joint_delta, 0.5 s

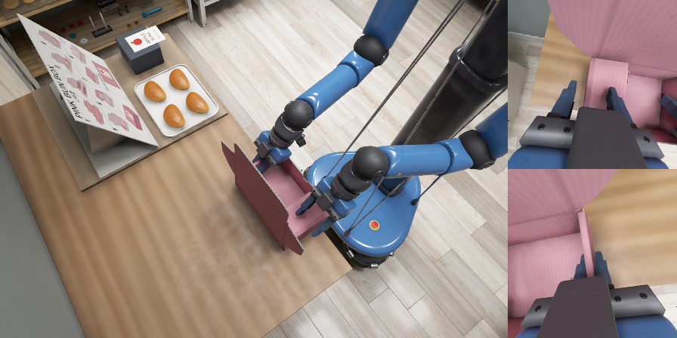R joints -13 7 90 -7 -63 13, 594 -119 927, 57 2 -82, 3 -100 0, 13. L joints -17 6 104 -11 -76 18, 577 104 1001, 59 2 -81, 2 -100 0, 56. Torso joints 801. Base. Camera 868 264 1866, -26 -37 -89, -84 53 2

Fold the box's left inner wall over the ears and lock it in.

R501495492503524495491 L507518366486611537474 B500500500
